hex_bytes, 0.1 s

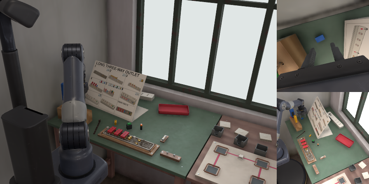R -328 832 1495, -1 100 0, 45 0 90, 45. Base. Camera 882, 1 45 89, 100 -3 0

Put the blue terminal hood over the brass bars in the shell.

83080282F7F57F079A966800800800
